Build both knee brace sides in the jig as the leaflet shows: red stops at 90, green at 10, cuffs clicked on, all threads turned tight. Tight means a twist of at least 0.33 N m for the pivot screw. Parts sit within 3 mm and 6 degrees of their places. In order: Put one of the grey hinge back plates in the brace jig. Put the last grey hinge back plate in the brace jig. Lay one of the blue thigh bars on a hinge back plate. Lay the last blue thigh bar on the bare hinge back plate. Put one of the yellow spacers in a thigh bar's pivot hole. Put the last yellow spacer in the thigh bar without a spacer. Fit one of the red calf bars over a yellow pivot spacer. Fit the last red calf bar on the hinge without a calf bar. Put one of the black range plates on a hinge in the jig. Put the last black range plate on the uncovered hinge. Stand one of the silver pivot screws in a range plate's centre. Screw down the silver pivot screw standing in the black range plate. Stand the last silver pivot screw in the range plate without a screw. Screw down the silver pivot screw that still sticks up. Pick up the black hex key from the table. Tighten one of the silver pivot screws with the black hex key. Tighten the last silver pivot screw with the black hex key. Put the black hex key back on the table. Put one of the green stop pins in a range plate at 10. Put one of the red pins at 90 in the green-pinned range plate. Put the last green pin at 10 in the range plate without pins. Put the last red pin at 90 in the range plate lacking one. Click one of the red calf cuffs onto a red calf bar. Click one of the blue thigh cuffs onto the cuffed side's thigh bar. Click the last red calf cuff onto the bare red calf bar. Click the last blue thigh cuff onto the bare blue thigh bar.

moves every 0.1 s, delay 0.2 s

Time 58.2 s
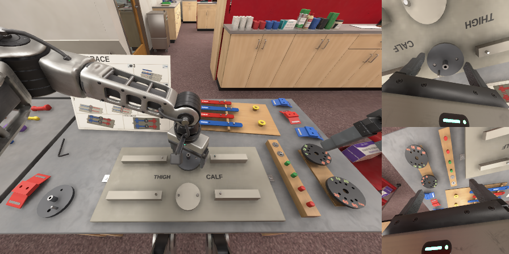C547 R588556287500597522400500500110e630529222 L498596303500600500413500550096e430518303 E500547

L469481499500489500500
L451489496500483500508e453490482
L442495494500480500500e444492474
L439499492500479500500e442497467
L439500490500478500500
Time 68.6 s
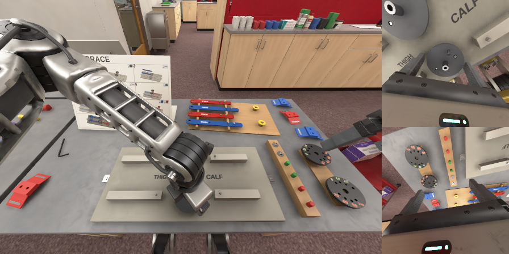C547 R588556287500597522400500500110e630529222 L498599274500600500565500424096e438517304 E500547

L500478500
L502472506500494500500
L504472517500485500500
L506479529500474500460
L507490539499465500460e494493497
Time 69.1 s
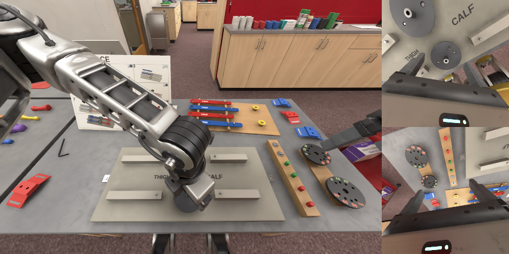C547 R588556287500597522400500500110e630529222 L499587277500600500572500431096e435511302 E500547

L508497545499460500460
L509500547500459500487
L509501547500458501500
L509500547500458501500
L509500547501458500500
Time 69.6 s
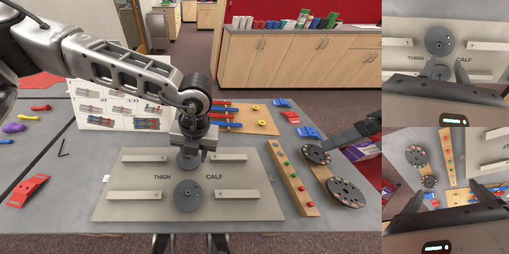C547 R588556287500597522400500500110e630529222 L504585301500600499600500497044e434510302 E500547

L509500547501458500500
L509500547501458500500
L509500547501458501500
L509501547500459500500
L509501547500459500500
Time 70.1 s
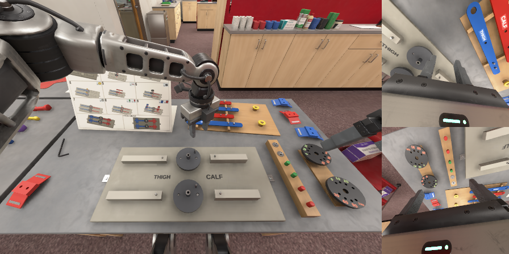C547 R588556287500597522400500500110e630529222 L509585327500600499571501570044e443512303 E500547

L508503543501462500500
L507506535501469500500
L504508525501478500500
L503508515501487500500
L502505507501494500500
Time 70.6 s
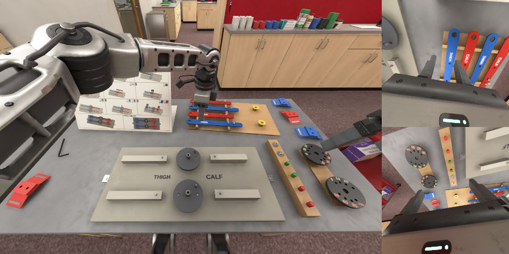C547 R588556287500597522400500500110e630529222 L512587347500600499516501599044e457519303 E500547

hold
hold
hold
hold
hold
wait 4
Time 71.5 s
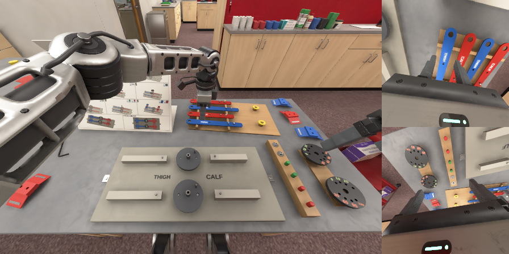C547 R588556287500597522400500500110e630529222 L513588349500600500510500599044e459521303 E500547

L500506500
L500512501500500501500
L501521501
L501527501
L500524500
L500515500
